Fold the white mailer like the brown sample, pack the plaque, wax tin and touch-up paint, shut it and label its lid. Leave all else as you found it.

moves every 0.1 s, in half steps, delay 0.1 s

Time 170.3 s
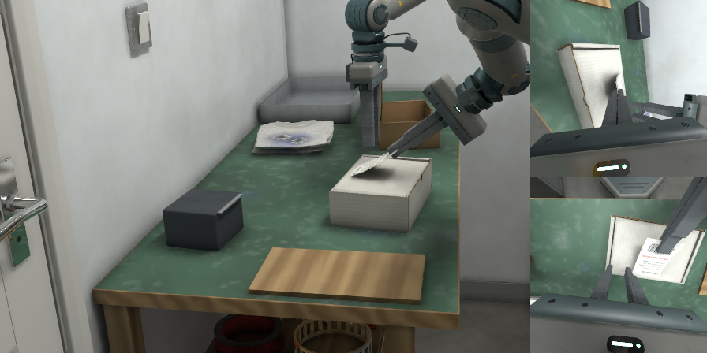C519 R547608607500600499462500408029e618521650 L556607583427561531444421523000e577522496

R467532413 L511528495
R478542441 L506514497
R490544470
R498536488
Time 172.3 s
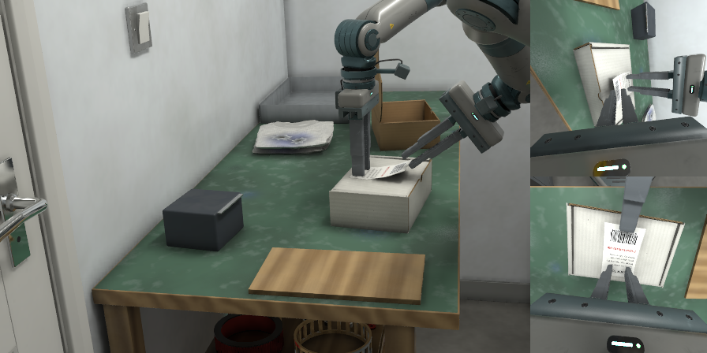C519 R540617589500600500461500408029e608526636 L562610580427561530443421524012e577521498

L540582485e475560553
R508512497 L509588495e470570544
R521512491 L492562501
R541512483 L490526503
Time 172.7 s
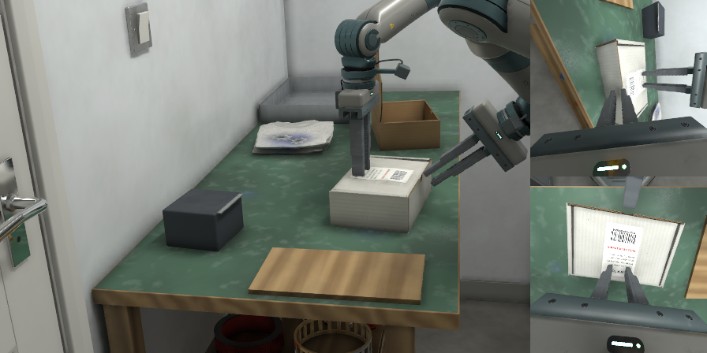C519 R540617589500600500461500408029e608526636 L572620576427562530443421524012e575528506

R560512476500500498500 L496506501
R570512473
R575512470
R574512472
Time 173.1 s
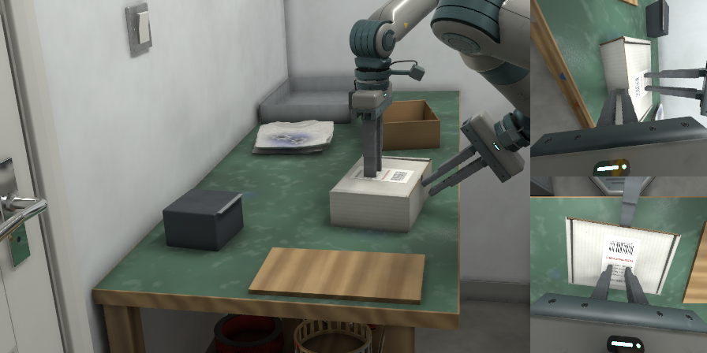C519 R547617586498600501461500408029e611522637 L571623577427561531443421523012e574531508

R572512471
R562512476
R547512482
R532500490
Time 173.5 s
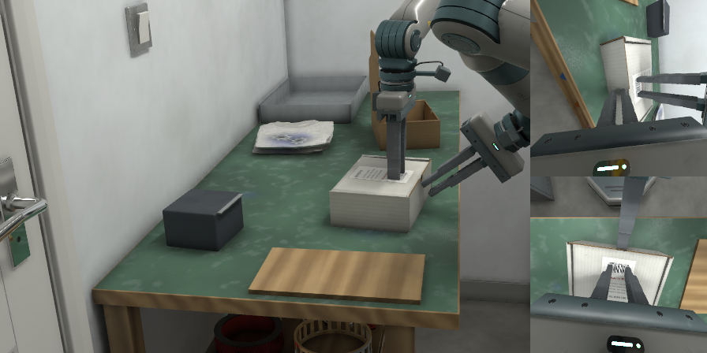C519 R558618582498600501461500408029e614518638 L571623577427561530443421524012e574531508

R519478494e506492499
R510466497e508490499
Re506492499
R504484499
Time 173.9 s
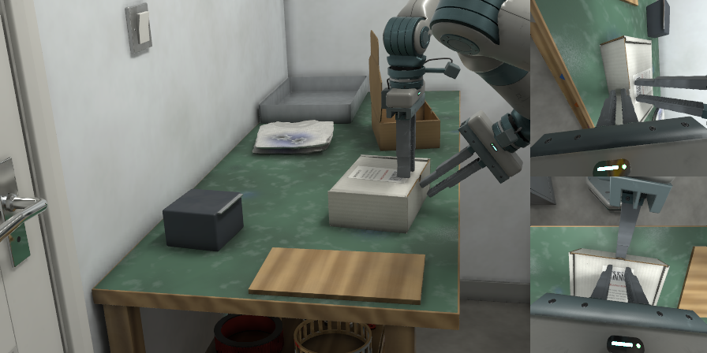C519 R561615581499600500461500408029e616515638 L570624577427562530443421524012e574531507

hold
hold
hold
hold
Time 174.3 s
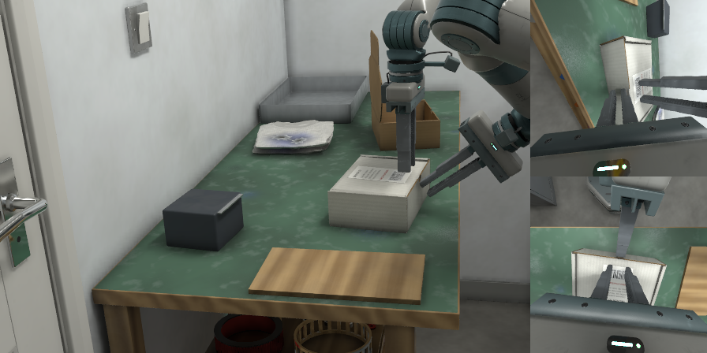C519 R562613580500600500461500408029e616515638 L570624577427562530443421524012e574531507

R493464521500500500540 L524486485494500487540
R488432545500500500540 L540470469488500472540
R497412570500500500533 L531442450486500466540
R515420581 L509422437488500468515e531422357
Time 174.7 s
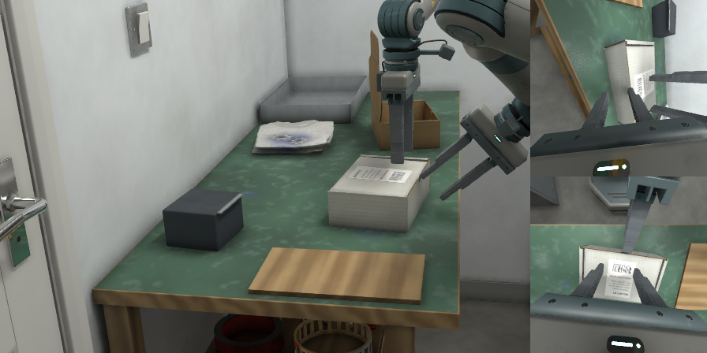C519 R560606585500600500461500408069e618513640 L574621574434570527436428527054e575527503

R530432591 L488408426490500470500e542428340
R540442594 L482404423490500472500
R547448597 L480404423490500472500
R546452593 L483410429490502472500
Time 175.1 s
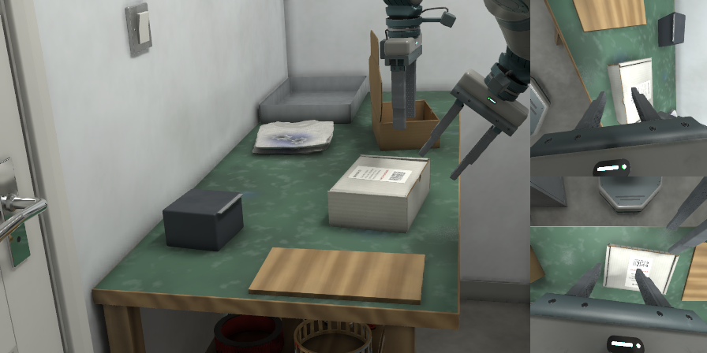C519 R565594602500600500461500408080e629509652 L572605560448582522424443532060e582514477

R534468565 L490438452492502481500
L497470475
L499492492
hold
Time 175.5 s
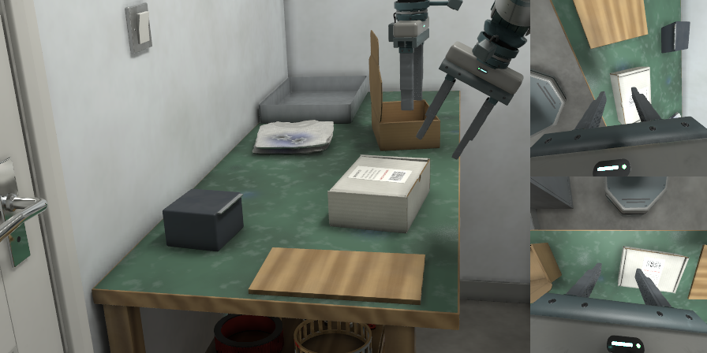C519 R570589612500600500462500408080e638509662 L570595553457588519419453535060e587511460

hold
hold
hold
R502498500
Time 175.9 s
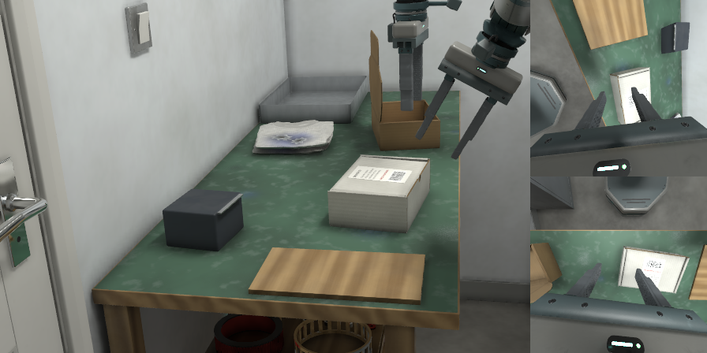C519 R570589612500600500461500408080e638508662 L570595553457588519419453534060e587511460

hold
hold
hold
hold
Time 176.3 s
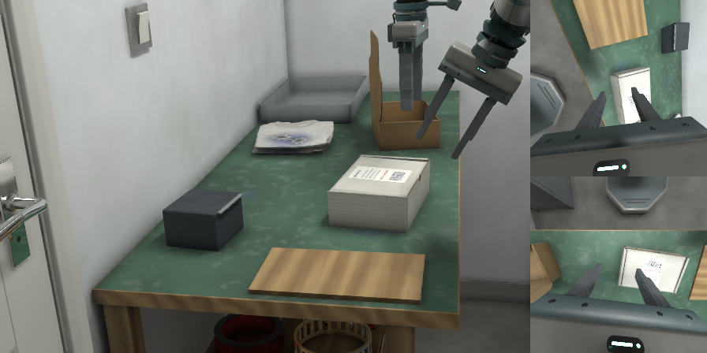C519 R570589612500600500461500408080e638508662 L570595553457588518419453534060e587511460

hold
hold
hold
hold
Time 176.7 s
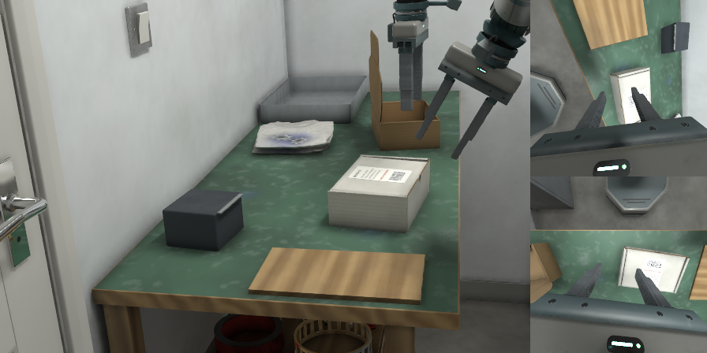C519 R570589612500600500461500408080e638508662 L570595553457588518419453534060e587511460

done
